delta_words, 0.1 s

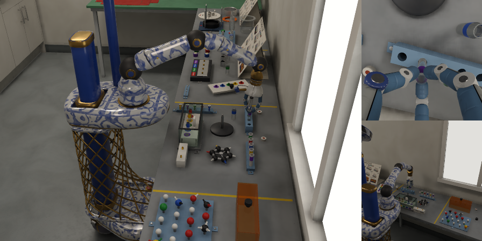R 337 1072 1713, -10 99 -5, 36 8 93, 10, tips 0 -12 146, 11 5 146, -12 7 146. Base. Camera 1173, -1 55 83, 100 1 0

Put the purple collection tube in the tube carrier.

R left 2 up 36 near 1 tipaway 0 close 10t500510495i488493493m513492493 B500500500
